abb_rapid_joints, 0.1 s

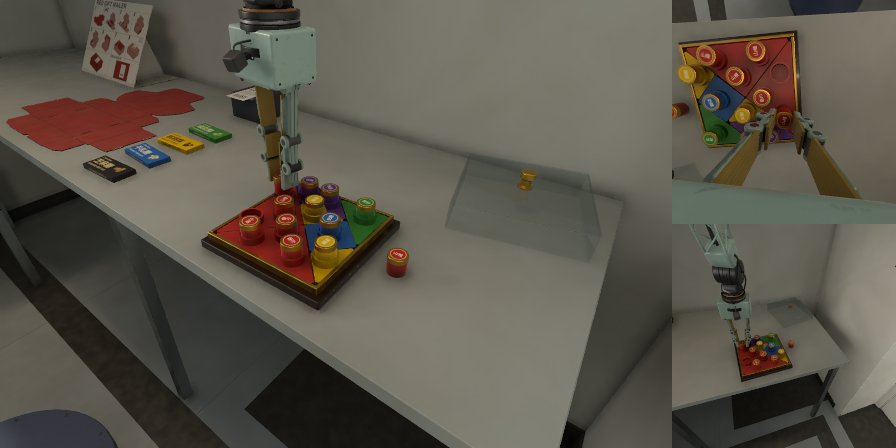R joints 24 39 117 -1 24 -13, 645 -282 912, 0 -1 -100, 18 98 -1, 33. Torso joints 155. Base. Camera 203 -745 1236, 65 50 -57, 61 -79 1
MoveAbsJ [24.4,38.9,116.9,-1.0,24.2,-13.3], vmax, fine, tool0;
g_MoveTo 32.6;
Set_torso [154.7];
Set_base [0.0,0.0,0.0];

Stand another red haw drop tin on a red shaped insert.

MoveAbsJ [24.5,38.9,117.1,-0.9,23.7,-13.4], vmax, fine, tool0;
g_MoveTo 27.0;
Set_base [0.0,-0.1,0.0];
